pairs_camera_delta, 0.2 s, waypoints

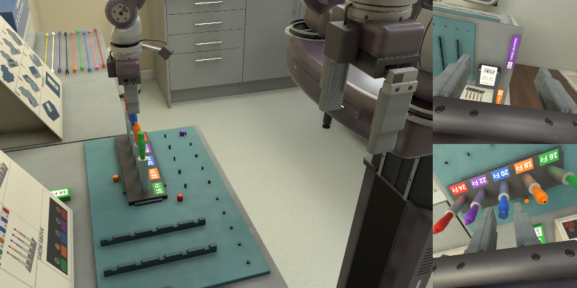R -196 -92 988, -1 84 54, 17 53 -83, 28. L 162 -29 492, -1 85 53, 30 51 -81, 94. Base. Camera 644, 1 -84 -54

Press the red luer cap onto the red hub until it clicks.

R: position x=+20 y=-7 z=-31 rotation rx=+0.0 ry=+0.1 rz=+0.0 | L: position x=+1 y=+0 z=+0 rotation rx=+0.4 ry=-0.1 rz=+0.1 | base forward=+1 left=+0 turn_left=+0.0
